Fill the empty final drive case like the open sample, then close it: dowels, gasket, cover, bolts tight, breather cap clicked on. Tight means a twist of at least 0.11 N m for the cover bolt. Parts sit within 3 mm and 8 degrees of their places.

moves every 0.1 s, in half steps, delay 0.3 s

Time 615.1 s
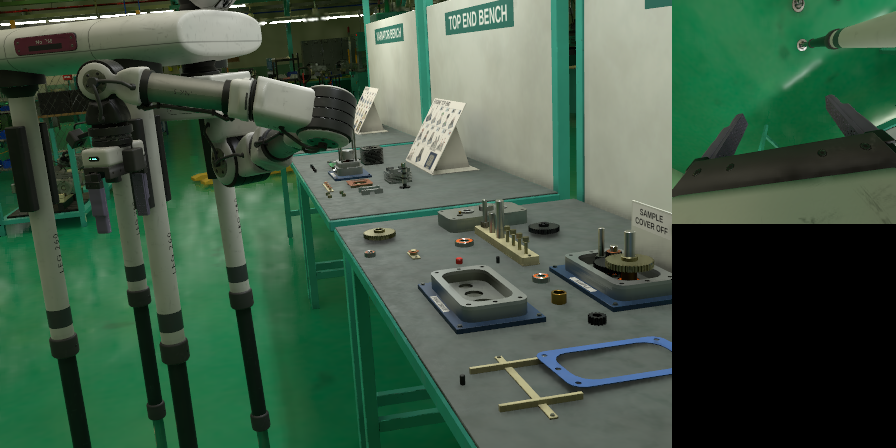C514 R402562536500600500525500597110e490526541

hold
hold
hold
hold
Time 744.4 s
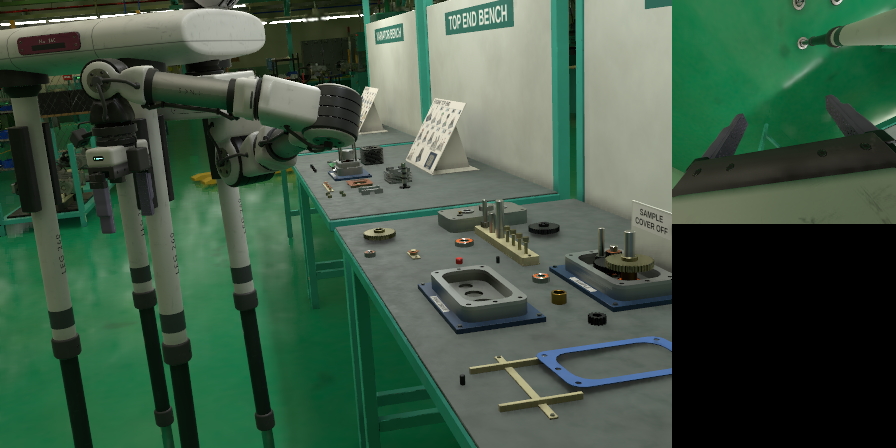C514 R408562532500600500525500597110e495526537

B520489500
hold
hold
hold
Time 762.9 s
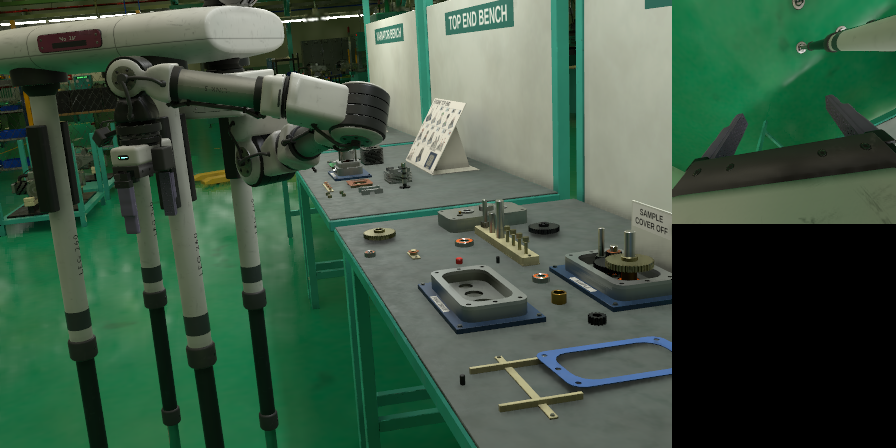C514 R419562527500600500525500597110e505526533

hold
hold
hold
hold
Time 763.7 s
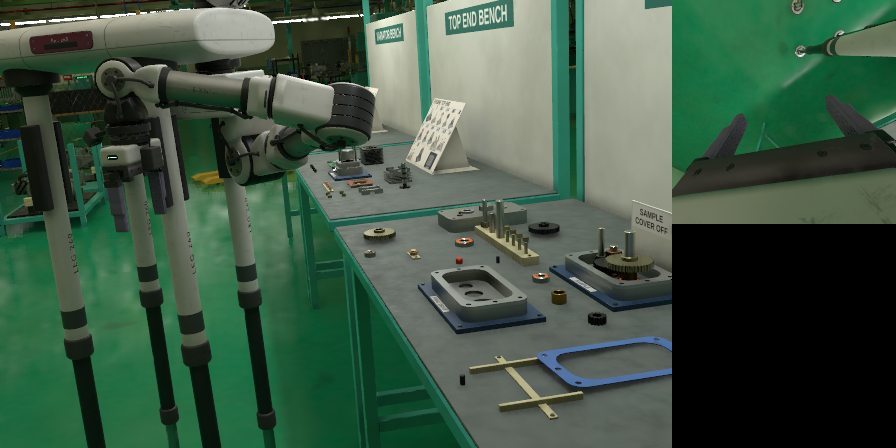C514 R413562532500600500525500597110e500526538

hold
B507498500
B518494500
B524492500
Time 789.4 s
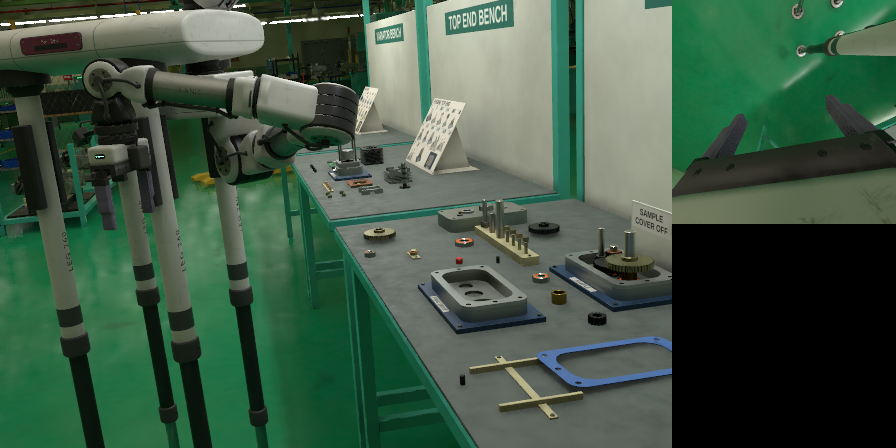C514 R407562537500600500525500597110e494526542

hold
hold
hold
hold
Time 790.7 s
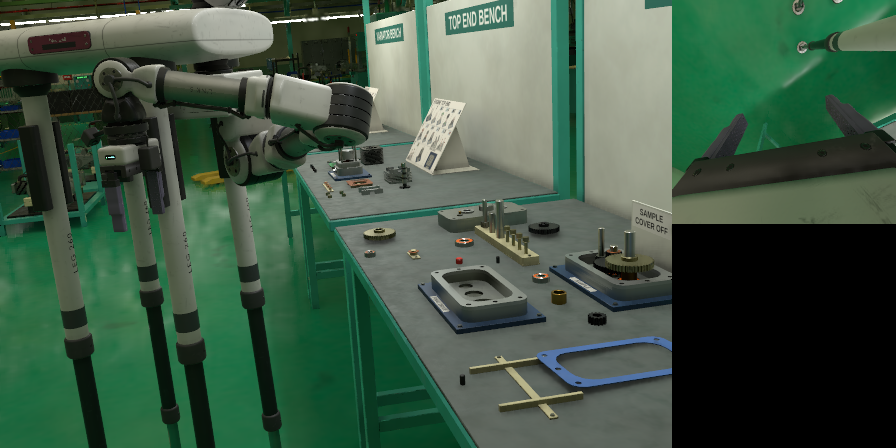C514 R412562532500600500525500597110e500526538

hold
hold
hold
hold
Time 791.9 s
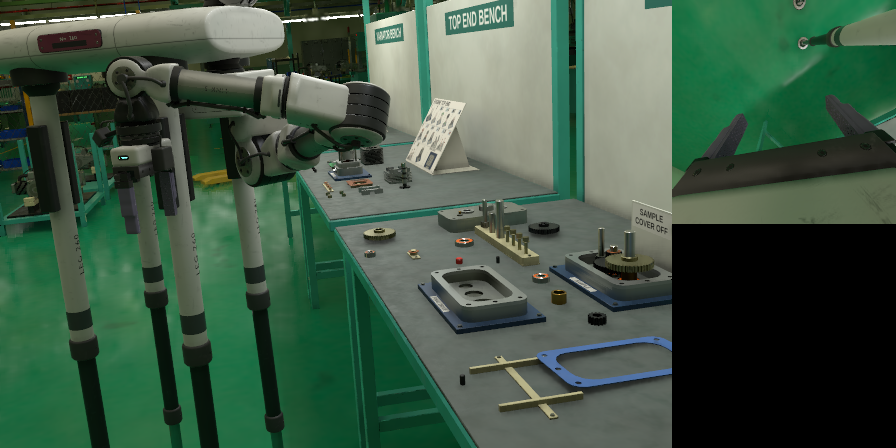C514 R419562527500600500525500597110e505526533

B482501500
hold
hold
hold
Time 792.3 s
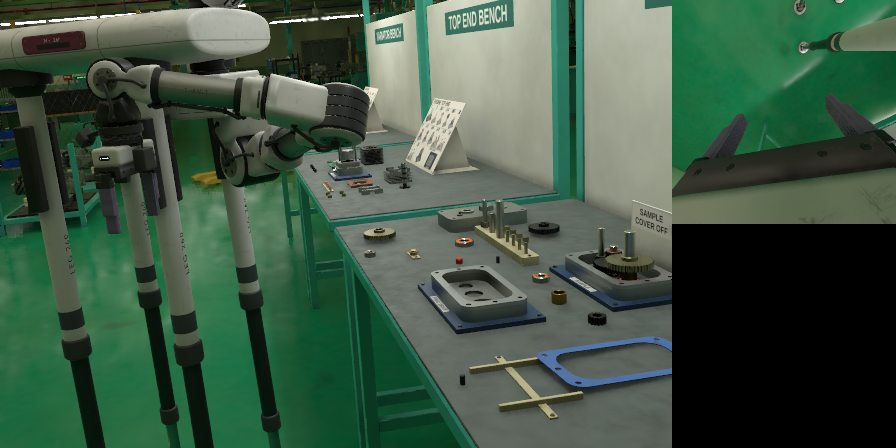C514 R408562531501600500525500597110e495526536

hold
hold
hold
hold
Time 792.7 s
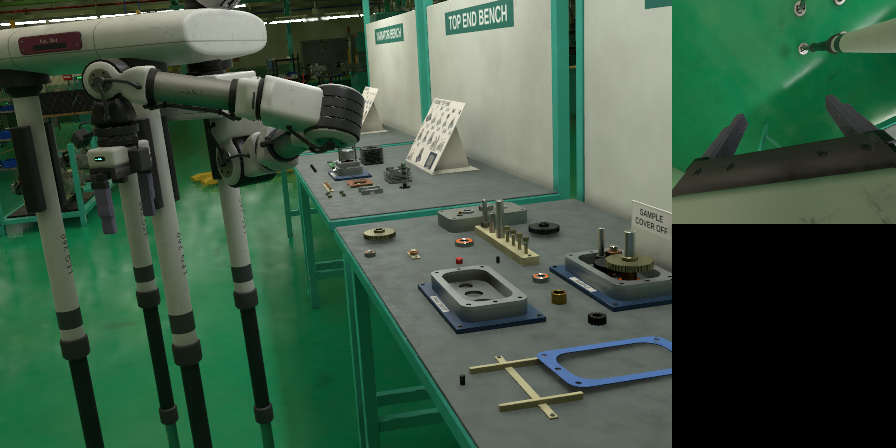C514 R408562531500600500525500597110e496526536

hold
B499501500
B497507500
B494515500
B492519500
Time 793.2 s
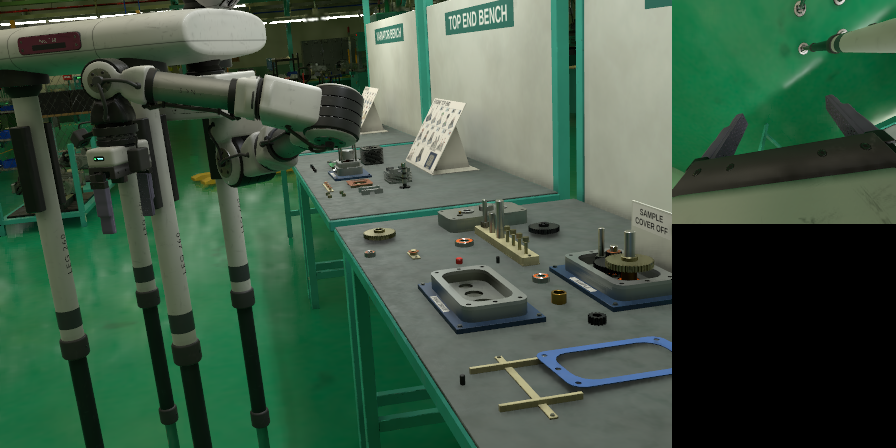C514 R408562531500600500525500597110e495526536

B493516500
hold
hold
hold
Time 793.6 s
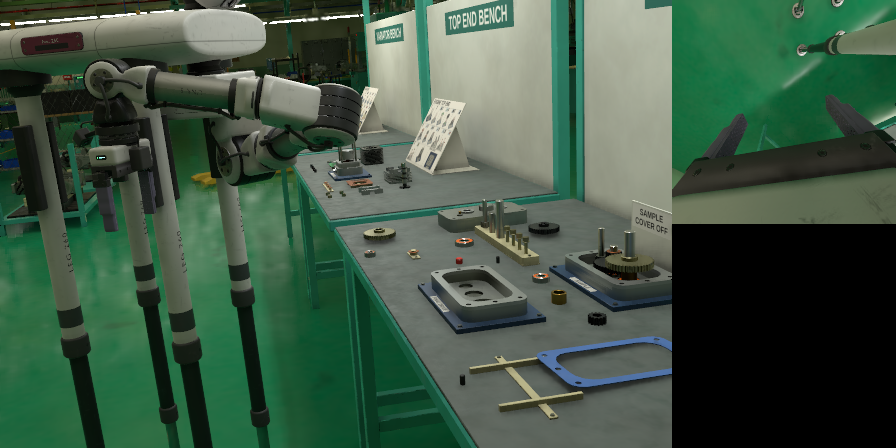C514 R407562538500600500525500597110e494526543

hold
hold
hold
hold
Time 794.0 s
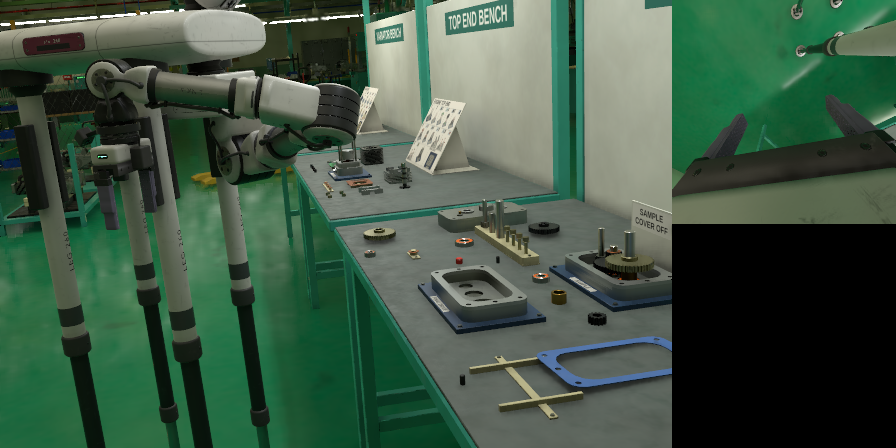C514 R407562538500600500525500597110e494526544

B502499500
B509495500
B517491500
B519490500
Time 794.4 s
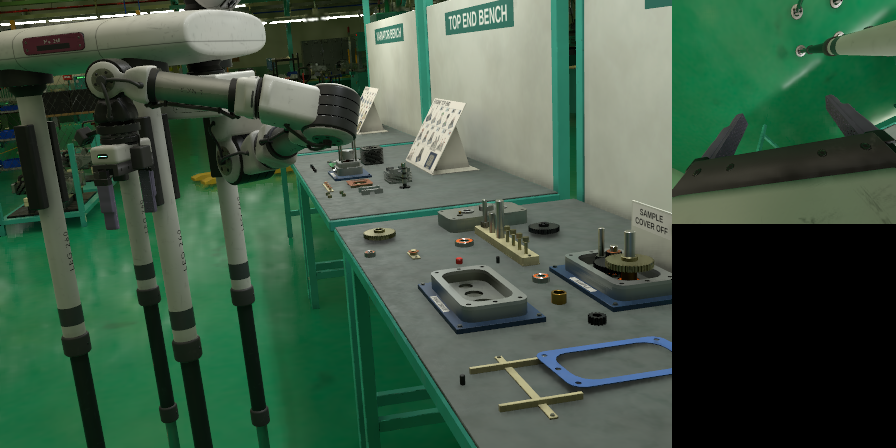C514 R407562538500600500525500597110e494526544

B512493500
hold
hold
hold
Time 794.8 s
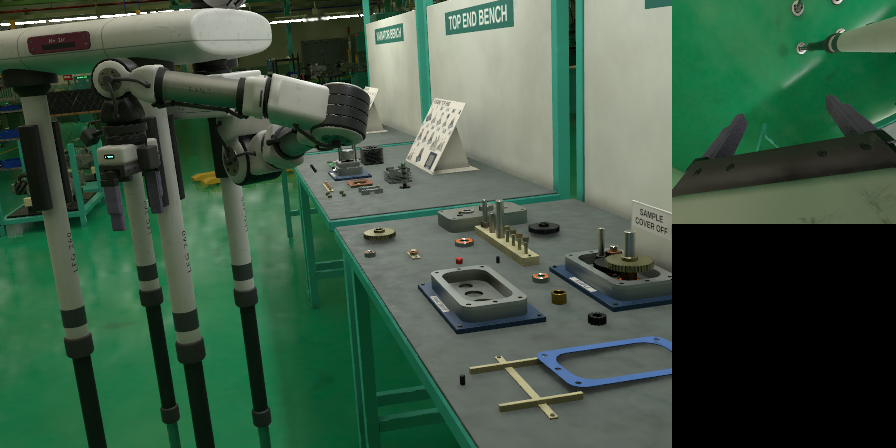C514 R412562533500600500525500597110e499526539

hold
hold
hold
hold
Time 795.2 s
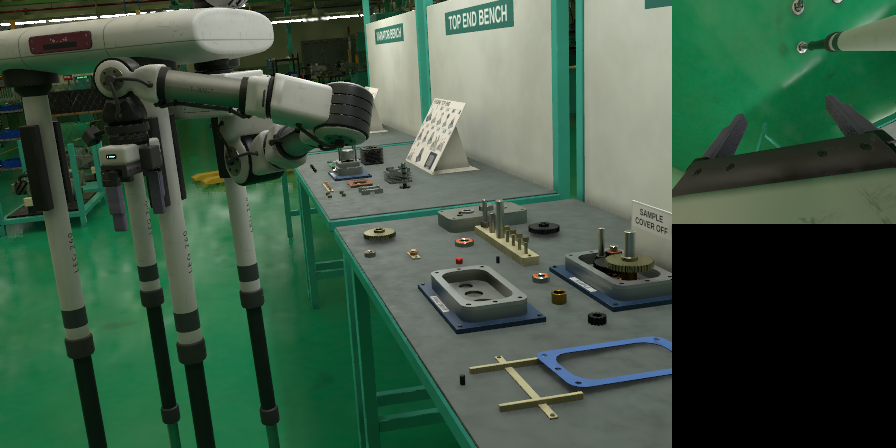C514 R412562533500600500525500597110e500526538

hold
B502499500
B510495500
B520491500
B522491500
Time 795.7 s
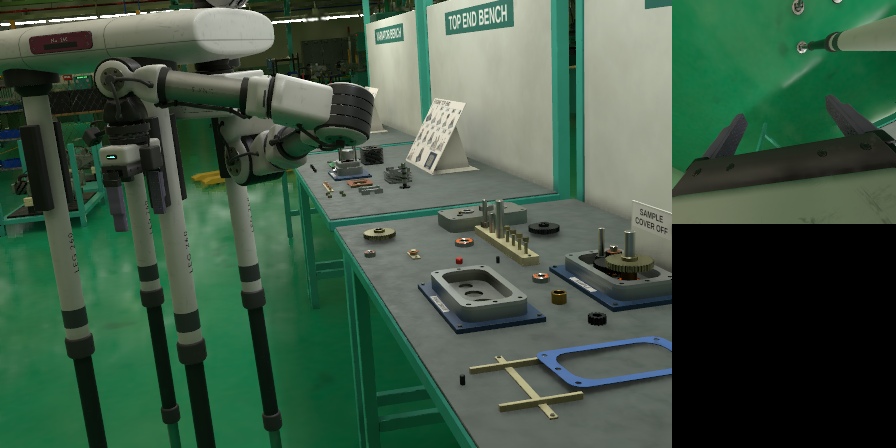C514 R413562533500600500525500597110e500526538

B513495500
hold
hold
hold
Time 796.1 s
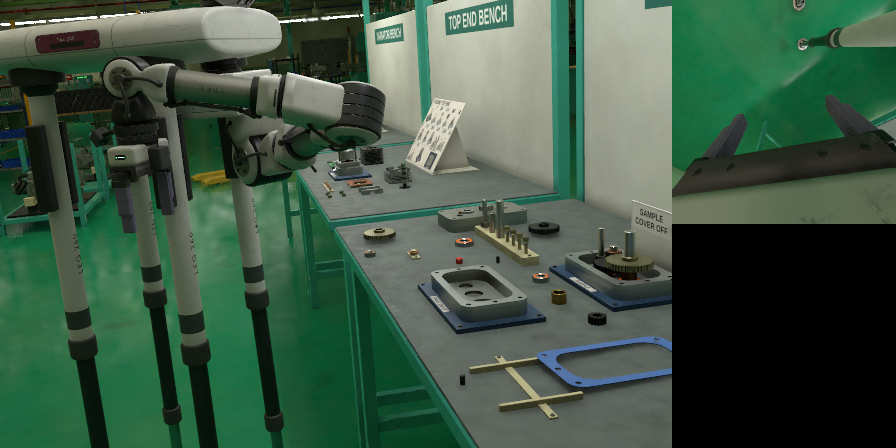C514 R419562527500600500525500597110e506526533

hold
hold
hold
hold
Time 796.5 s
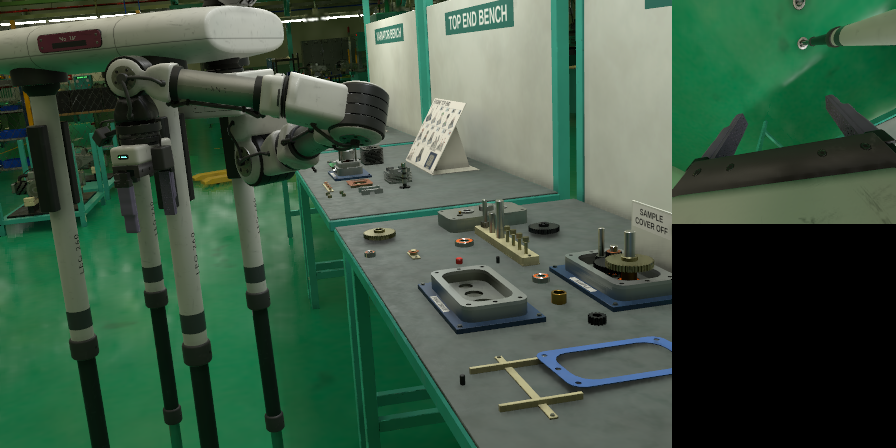C514 R419562528500600500525500597110e506526533

hold
B497500500
B486499500
B474499500
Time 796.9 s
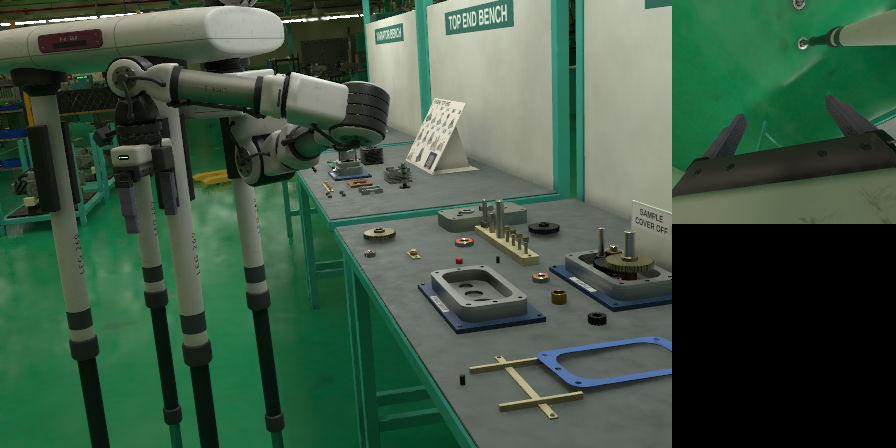C514 R419562528500600500525500597110e506526533

B469498500
B477499500
hold
hold
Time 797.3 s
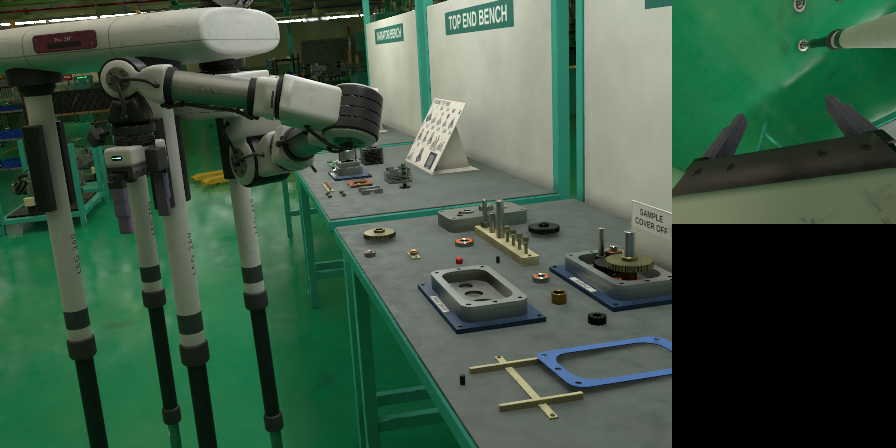C514 R414562529500600500525500597110e501526535

hold
hold
hold
hold
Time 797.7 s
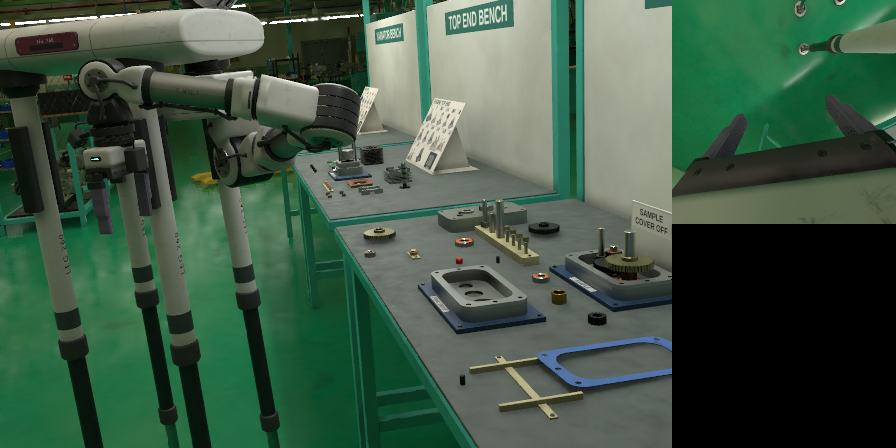C514 R408562530500600500525500597110e495526536

hold
hold
hold
B506497500
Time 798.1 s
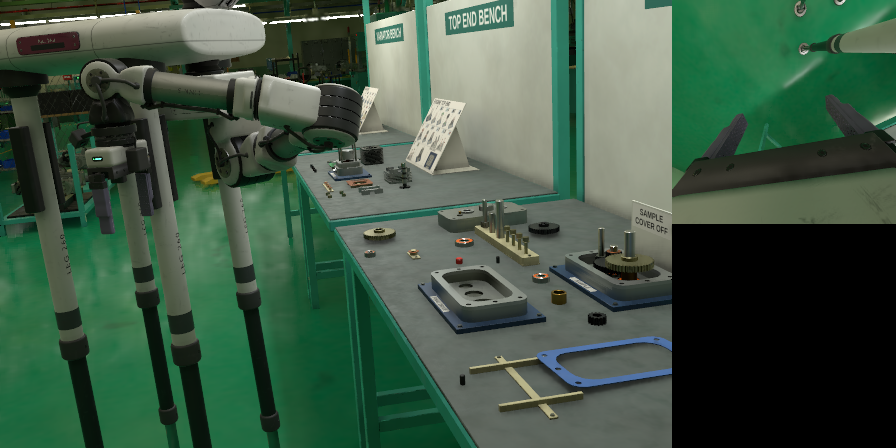C514 R408562530500600500525500597110e495526536

B516491500
B521488500
B516491500
hold
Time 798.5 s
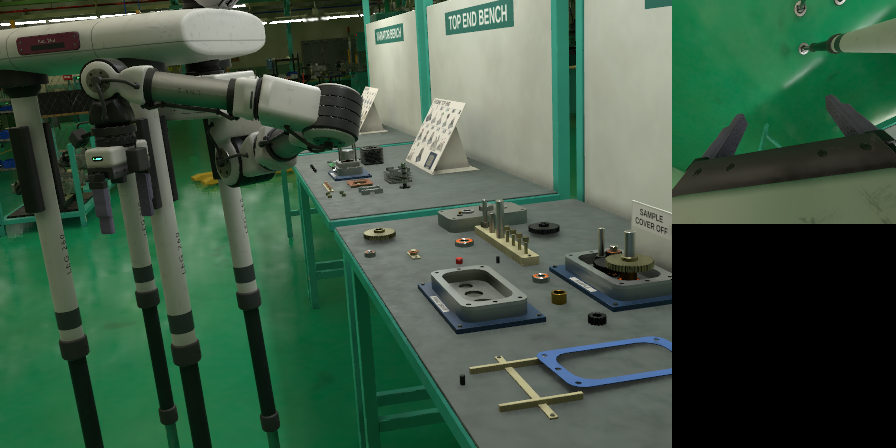C514 R409562529501600500525500597110e497526534

hold
hold
hold
hold
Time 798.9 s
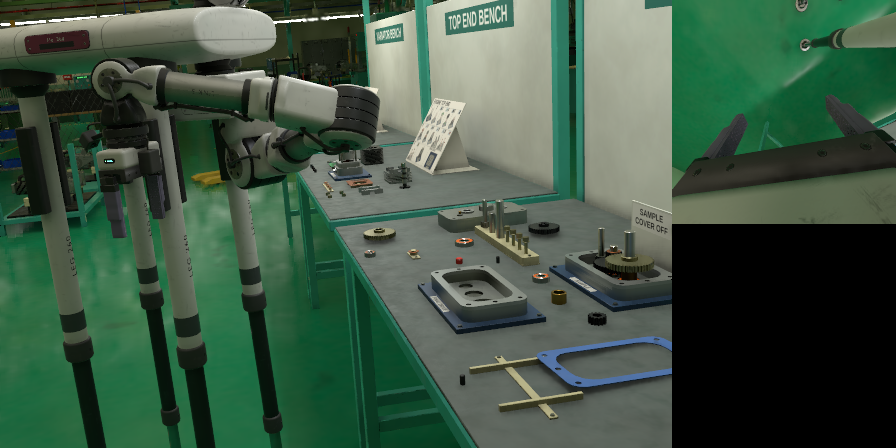C514 R414562525500600500525500597110e501526530

hold
B499501500
B493504500
B484509500
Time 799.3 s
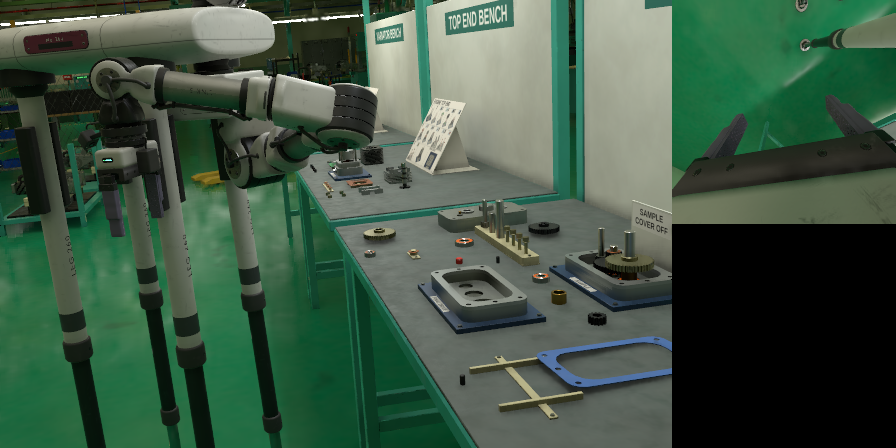C514 R414562525500600500525500597110e501526530

B479512500
B483510500
hold
hold
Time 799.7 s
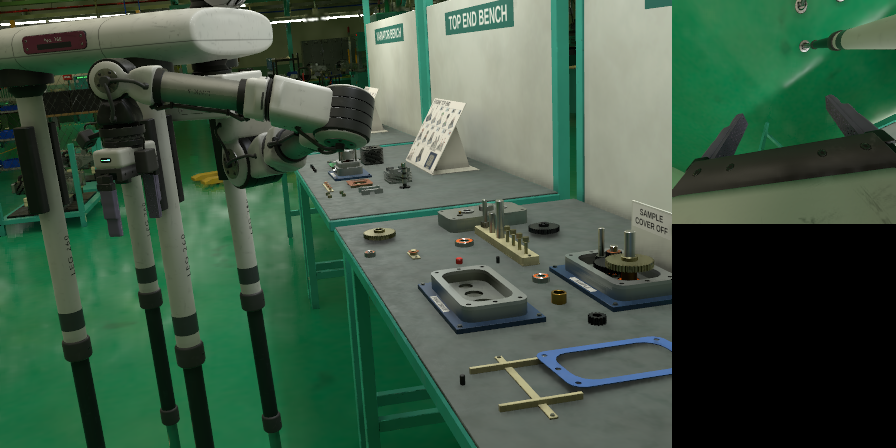C514 R411562527500600500525500597110e498526533

hold
hold
hold
hold
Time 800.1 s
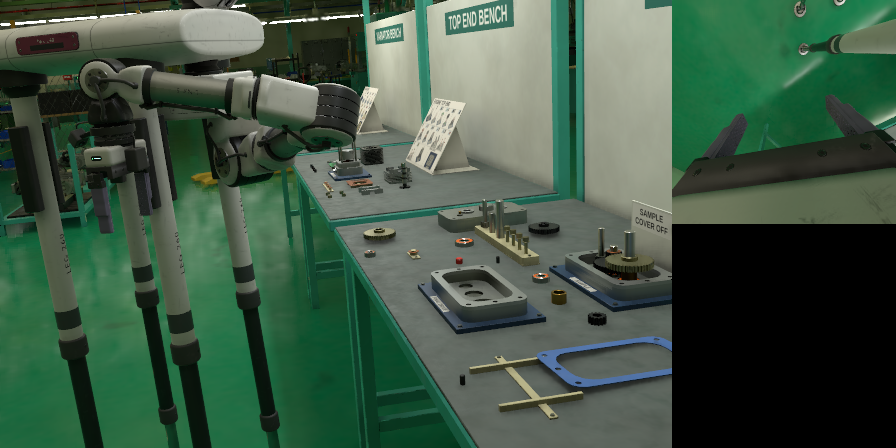C514 R407562531500600500525500597110e494526537

hold
B504499500
B512495500
B520492500
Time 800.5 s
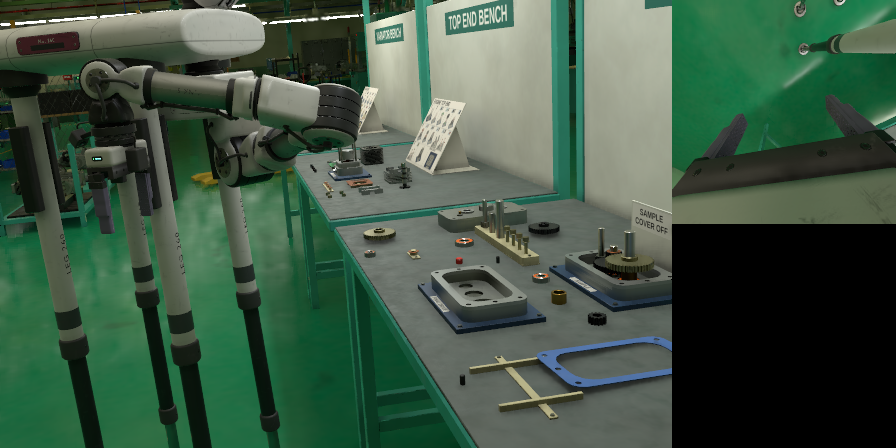C514 R408562531500600500525500597110e495526536

B519493500
B510496500
hold
hold
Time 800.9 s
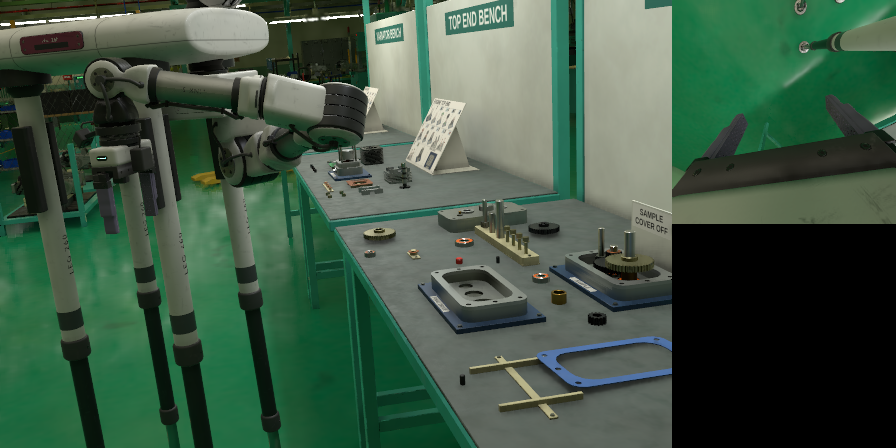C514 R413562527500600500525500597110e500526532

hold
hold
hold
hold
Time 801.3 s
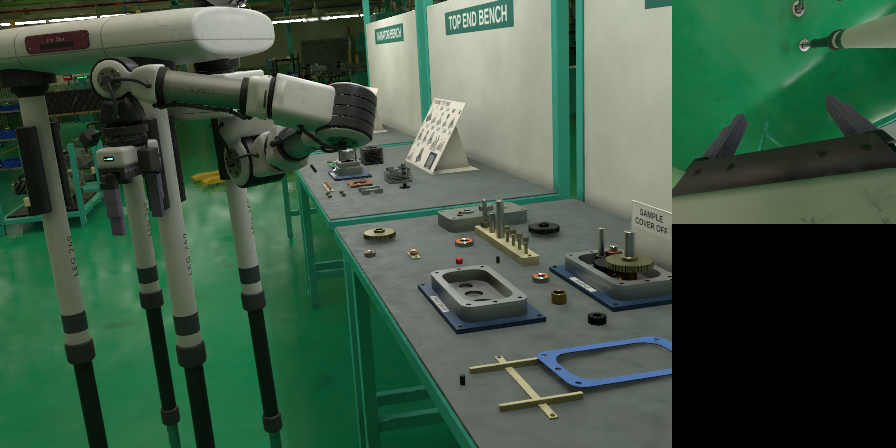C514 R413562526500600500525500597110e501526532

B502499500
B510496500
B520493500
B523491500
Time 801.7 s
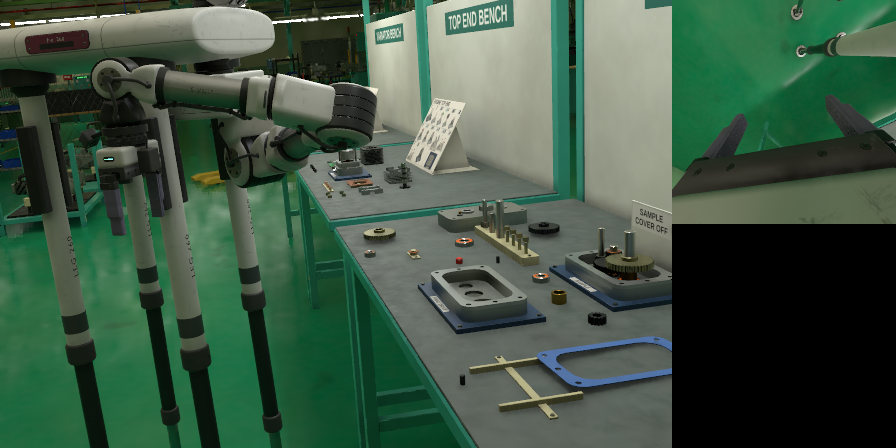C514 R413562526500600500525500597110e501526532

B516494500
hold
hold
hold
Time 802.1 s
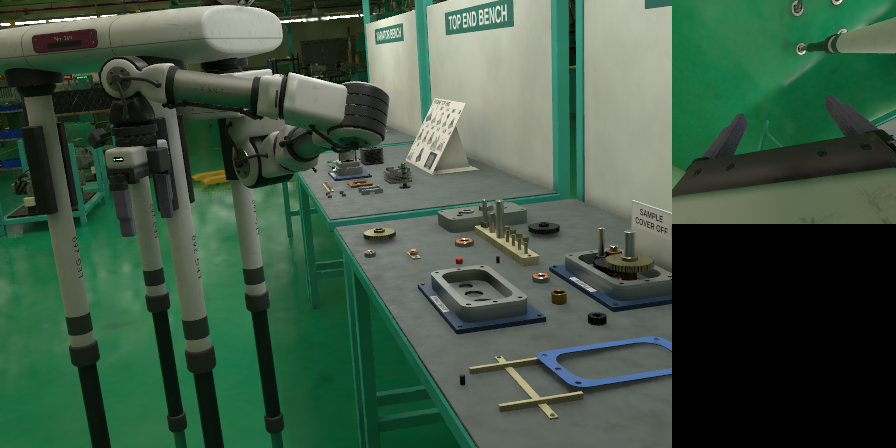C514 R420562522500600500525500597110e507526528

hold
hold
hold
hold
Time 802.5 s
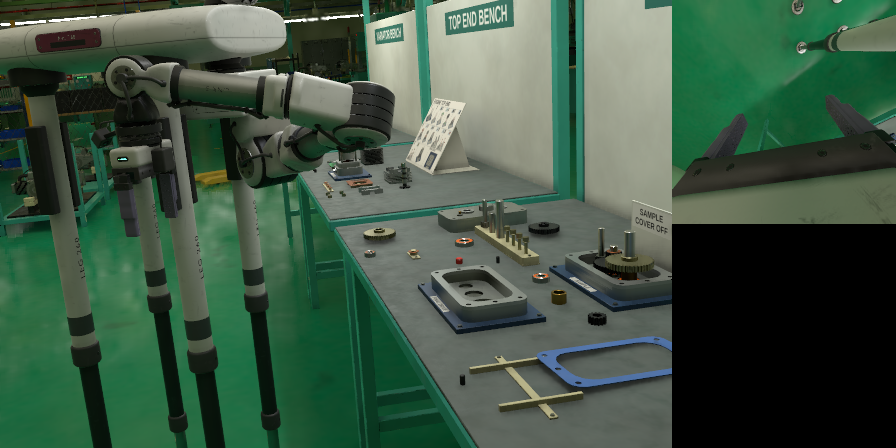C514 R420562521500600500525500597110e508526527

B495502500
B484506500
B476509500
B478508500
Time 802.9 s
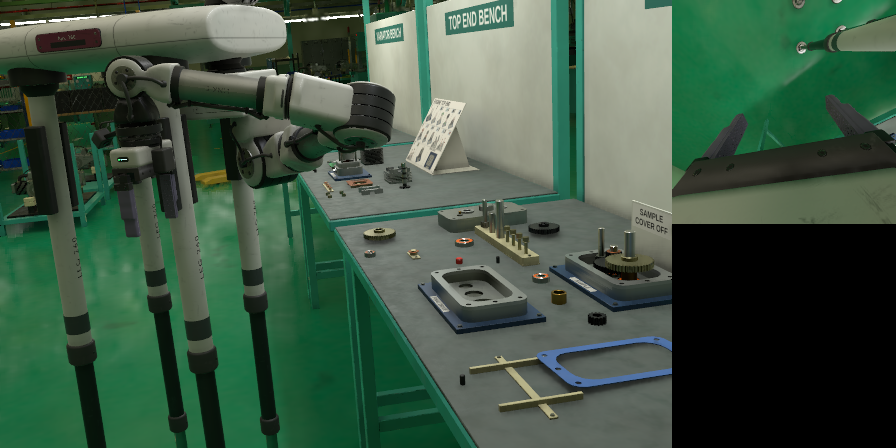C514 R420562521500600500525500597110e508526527

hold
hold
hold
hold
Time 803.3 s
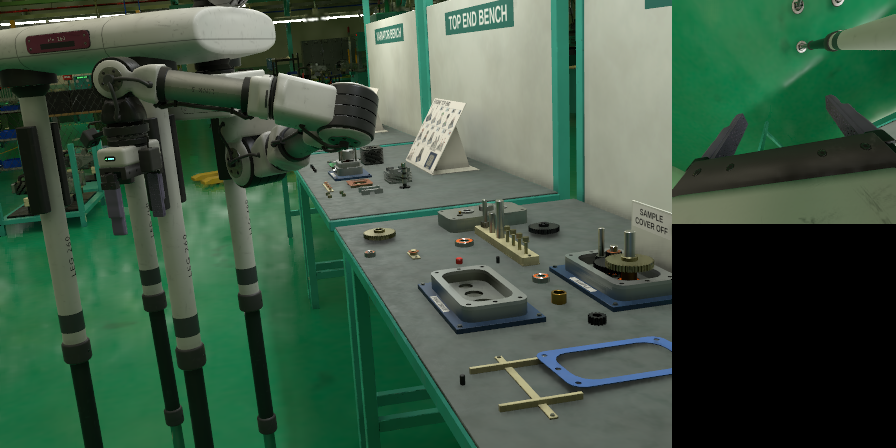C514 R412562527501600500525500597110e500526532

hold
hold
hold
hold
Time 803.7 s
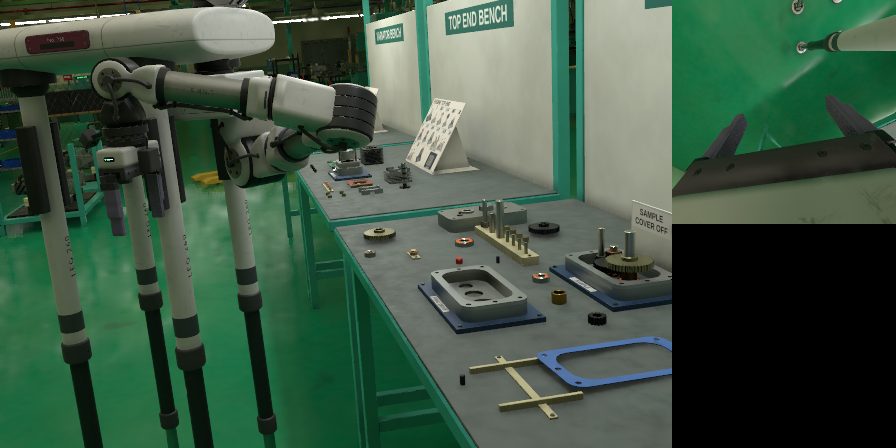C514 R413562526500600500525500597110e501526532

hold
B496502500
B487506500
B480510500
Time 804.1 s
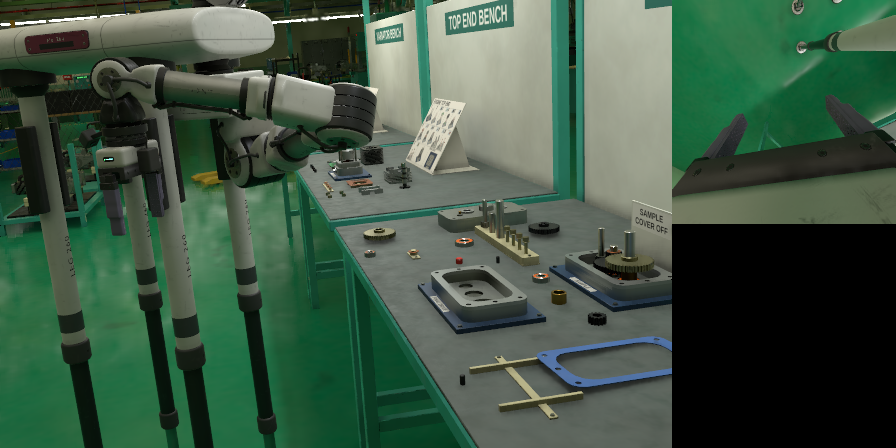C514 R413562526500600500525500597110e501526532

B482509500
hold
hold
hold
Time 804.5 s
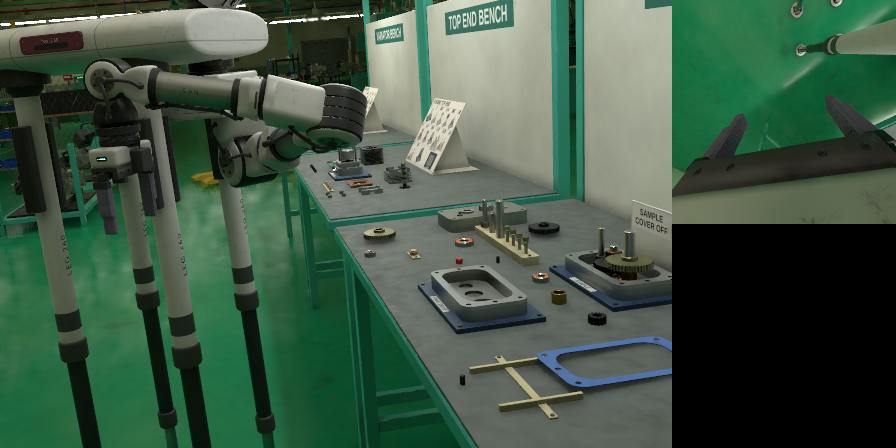C514 R408562531500600500525500597110e497526535

hold
hold
hold
hold
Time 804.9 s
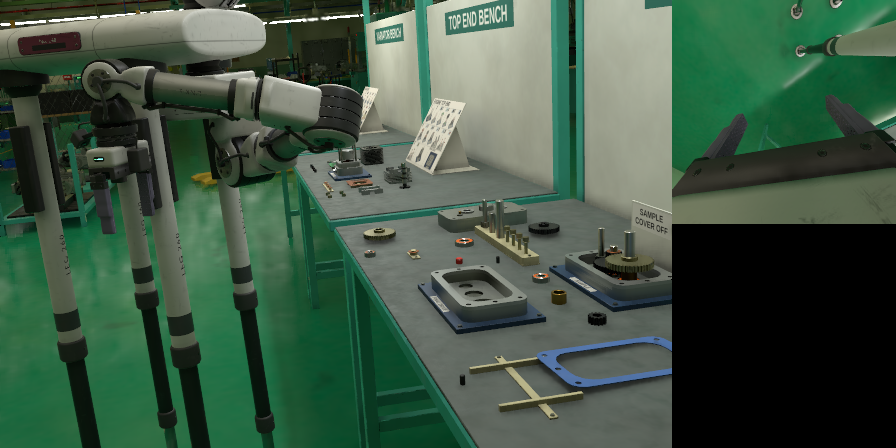C514 R408562531500600500525500597110e495526537

hold
hold
B505497500
B514492500
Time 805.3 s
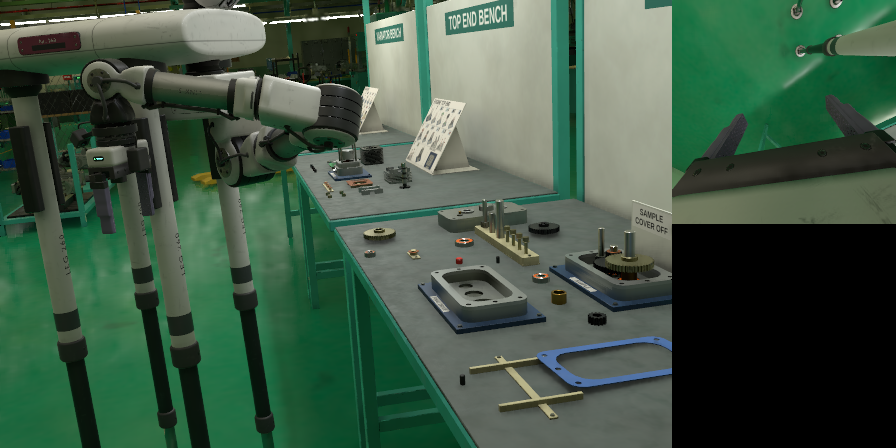C514 R408562531500600500525500597110e495526537

B520489500
B516491500
hold
hold
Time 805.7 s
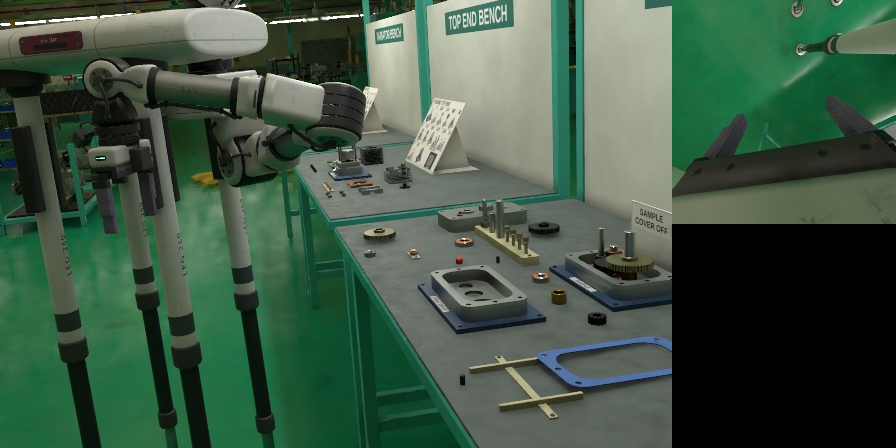C514 R412562527500600500525500597110e499526533

hold
hold
hold
hold
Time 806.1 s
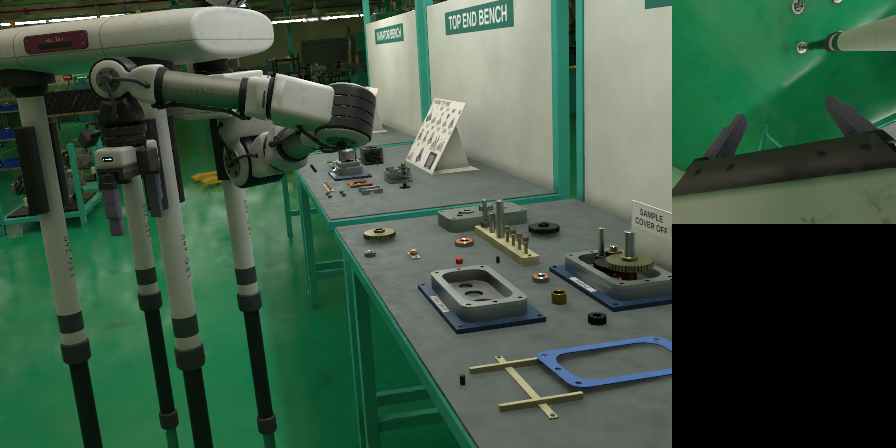C514 R413562526500600500525500597110e501526531

hold
hold
hold
B507498500
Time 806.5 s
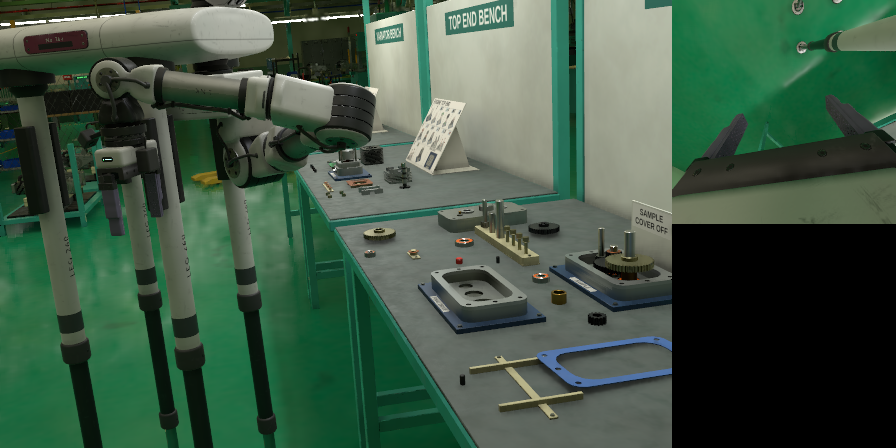C514 R413562526500600500525500597110e500526532

B518494500
B524492500
B520494500
hold
hold
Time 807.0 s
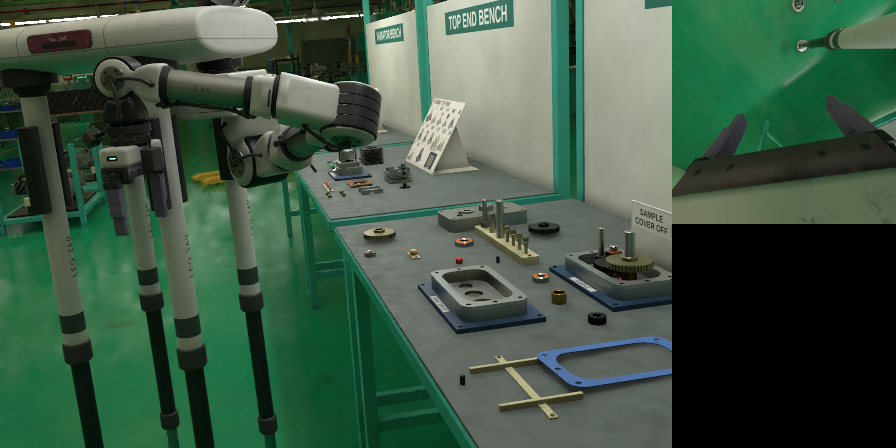C514 R419562523500600500525500597110e506526528

hold
hold
hold
hold
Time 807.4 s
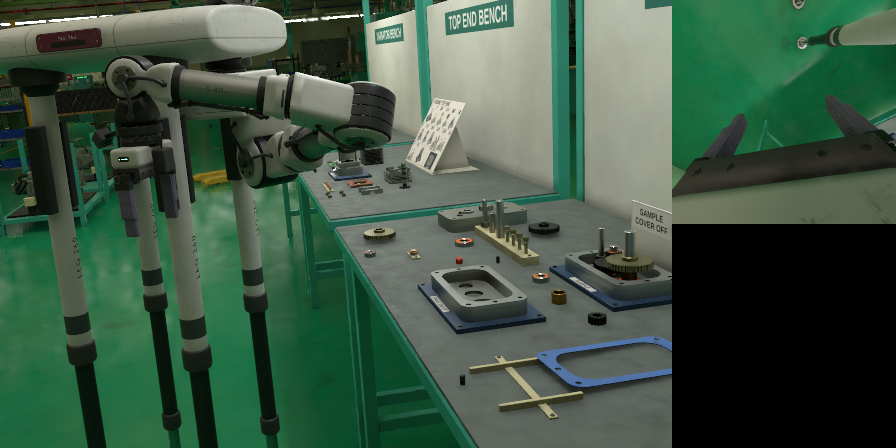C514 R420562522500600500525500597110e508526527

hold
hold
hold
B494502500
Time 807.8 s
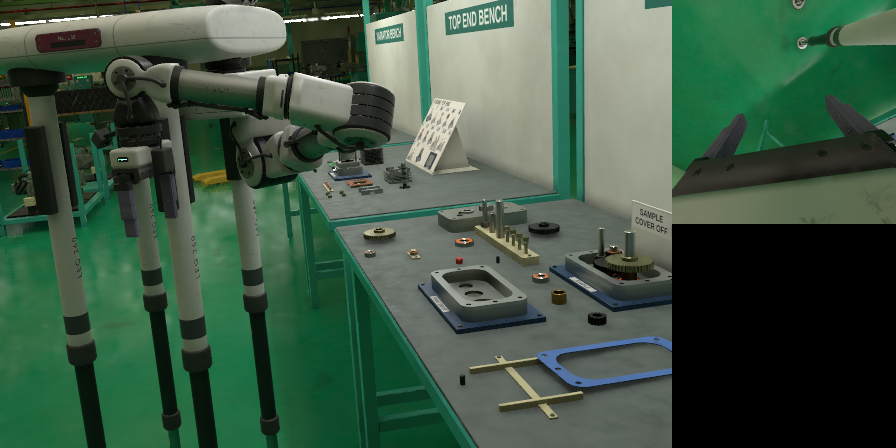C514 R420562522500600500525500597110e508526527

B484506500
B478508500
B482506500
hold
hold
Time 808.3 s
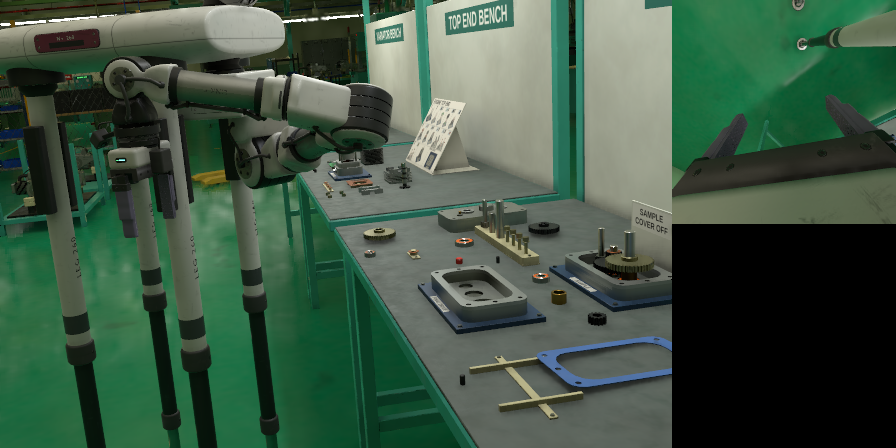C514 R417562524500600500525500597110e503526530

hold
hold
hold
hold
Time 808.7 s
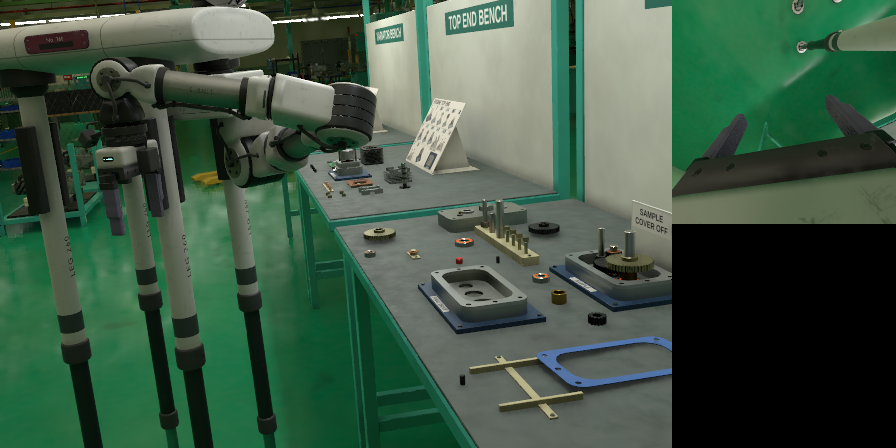C514 R414562526500600500525500597110e501526531

hold
hold
hold
B494503500
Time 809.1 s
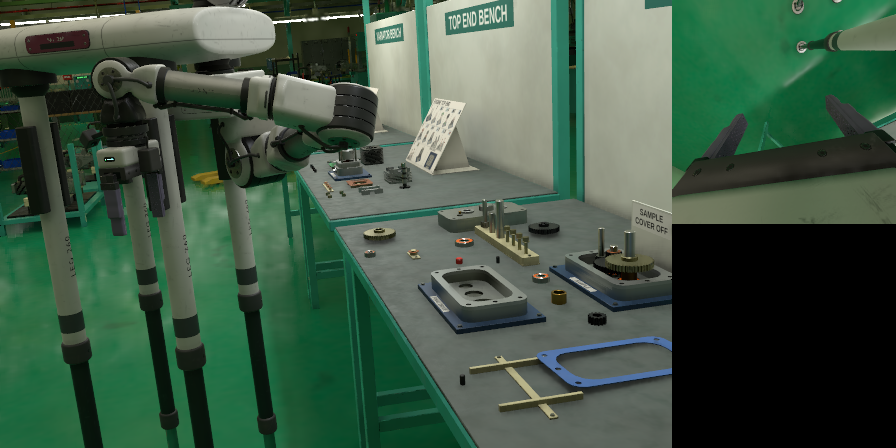C514 R414562526500600500525500597110e501526531

B485508500
B480511500
B484509500
hold
hold
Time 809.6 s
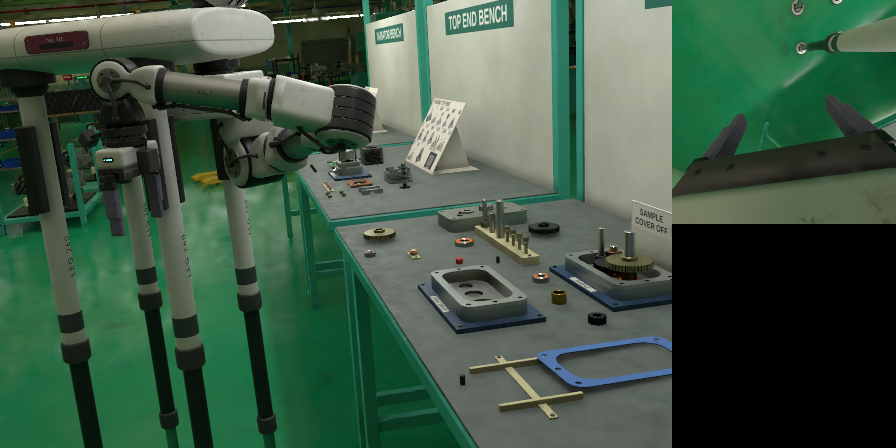C514 R412562528500600500525500597110e499526534

hold
hold
hold
hold
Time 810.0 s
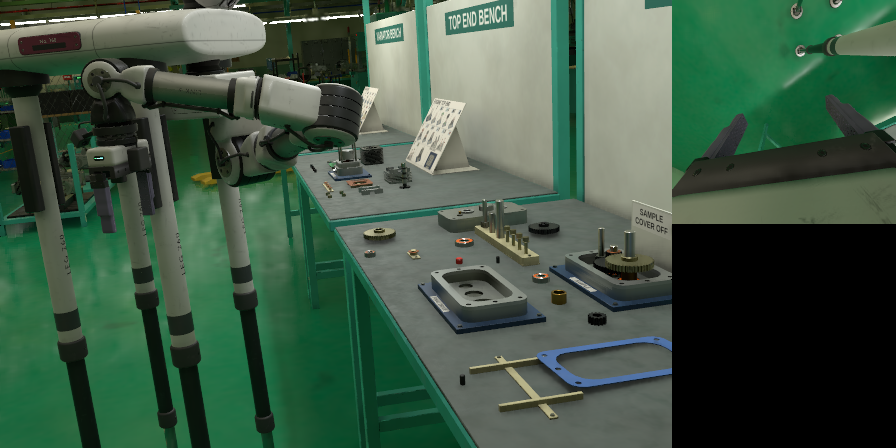C514 R408562531500600500525500597110e496526537

hold
B504500500
B515499500
B527498500
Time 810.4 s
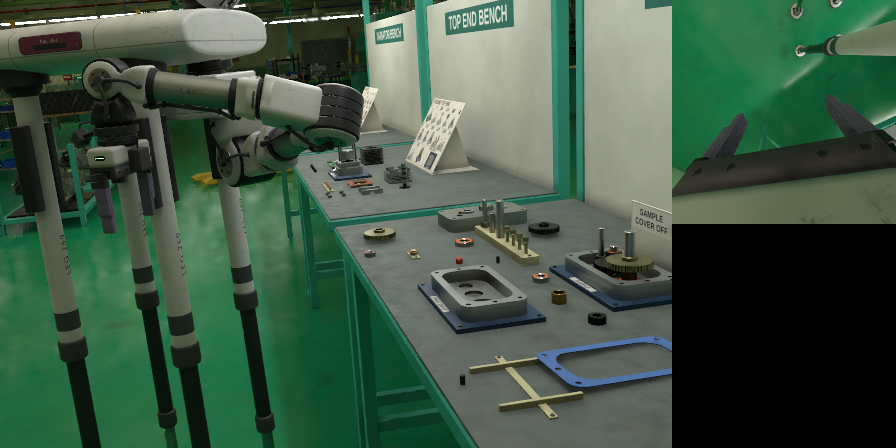C514 R408562531500600500525500597110e496526537

B530498500
B521499500
hold
hold
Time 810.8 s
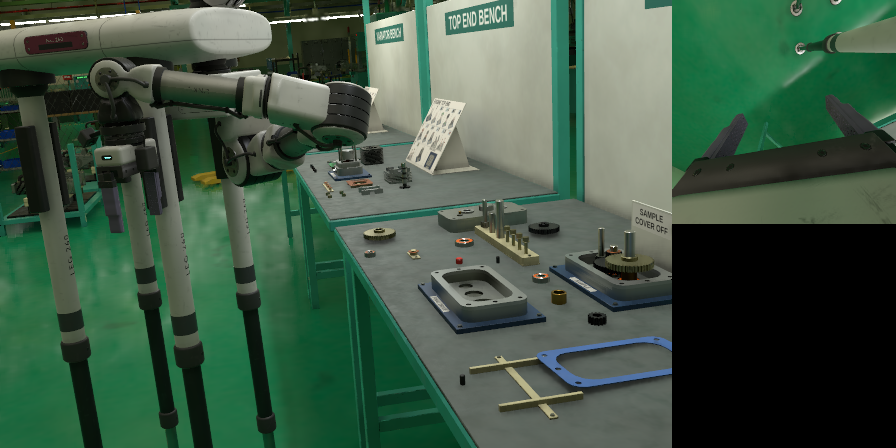C514 R414562529501600500525500597110e501526535

hold
hold
hold
hold
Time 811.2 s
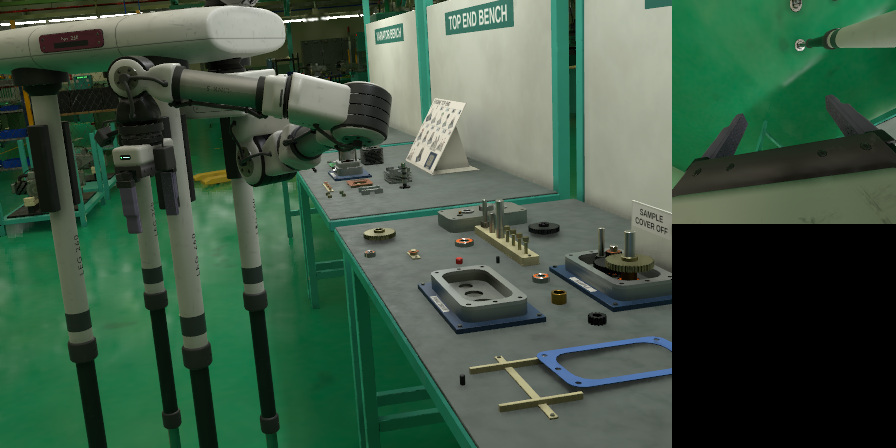C514 R419562528500600500525500597110e506526533

hold
hold
B499500500
B492503500
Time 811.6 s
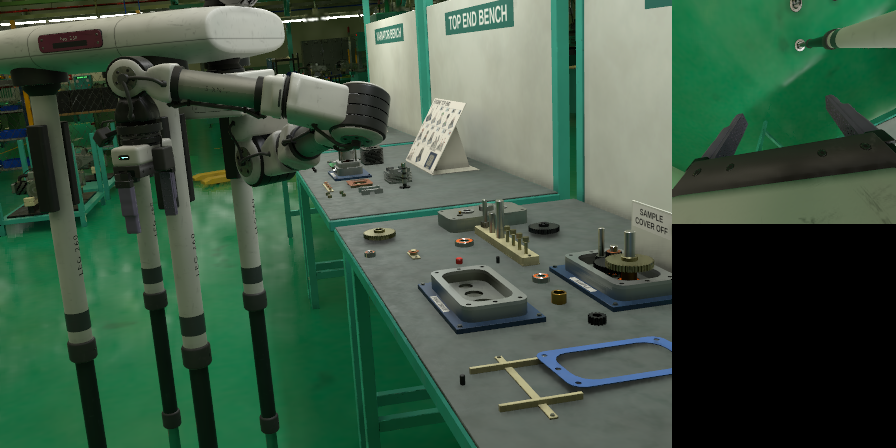C514 R419562528500600500525500597110e506526533

B482507500
B477510500
B483507500
hold
hold
